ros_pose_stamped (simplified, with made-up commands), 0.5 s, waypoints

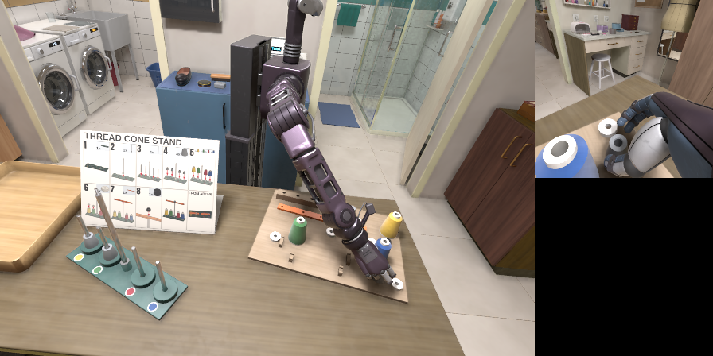R 476 -538 903, 44 36 -82, 63 -78 0, 38, tips 12 14 104, 20 65 105, 5 64 105, -8 34 55, -18 33 50. Base. Camera 271 -1055 1516, -19 77 -61, 95 30 7
pose: {position: {x: 0.4759, y: -0.5384, z: 0.9033}, orientation: {x: -0.900, y: -0.316, z: -0.283, w: 0.102}}
gripper: {position: 0.0377}
thumb: {thumb_x: 0.0123, thumb_y: 0.0143, thumb_z: 0.1042}
index: {index_x: 0.0200, index_y: 0.0648, index_z: 0.1051}
middle: {middle_x: 0.0052, middle_y: 0.0644, middle_z: 0.1053}
ring: {ring_x: -0.0082, ring_y: 0.0341, ring_z: 0.0552}
little: {little_x: -0.0177, little_y: 0.0331, little_z: 0.0502}
base: {forward: 0.0000, left: 0.0000, turn_left: 0.000}

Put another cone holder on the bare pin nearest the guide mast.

pose: {position: {x: 0.4766, y: -0.5398, z: 0.8851}, orientation: {x: -0.900, y: -0.316, z: -0.283, w: 0.101}}
gripper: {position: 0.0359}
thumb: {thumb_x: 0.0123, thumb_y: 0.0167, thumb_z: 0.1042}
index: {index_x: 0.0200, index_y: 0.0628, index_z: 0.1051}
middle: {middle_x: 0.0052, middle_y: 0.0619, middle_z: 0.1052}
ring: {ring_x: -0.0082, ring_y: 0.0343, ring_z: 0.0543}
little: {little_x: -0.0175, little_y: 0.0331, little_z: 0.0504}
